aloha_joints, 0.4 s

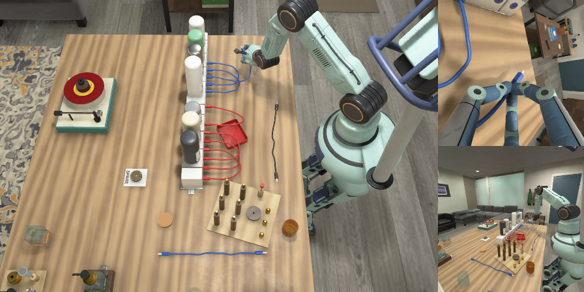R joints 45 46 116 22 -37 60, 349 -487 86, 31 -71 -64, -66 -64 39, 0, tips 0 -6 145, 3 5 143, -8 7 145. Torso joints 285. Base. Camera 462 810 1469, 1 -50 -87, -100 0 0
[0.789, 0.809, 2.032, 0.378, -0.654, 1.052, 0.00, 0.000, -0.006, 0.145, 0.003, 0.005, 0.143, -0.008, 0.007, 0.145, 0.285, 0.000, 0.000, 0.000]

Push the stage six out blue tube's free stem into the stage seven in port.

[0.914, 0.857, 1.974, -0.287, -0.726, 1.245, 0.00, 0.000, 0.006, 0.138, -0.002, -0.001, 0.138, 0.008, -0.005, 0.133, 0.285, 0.000, 0.000, 0.000]
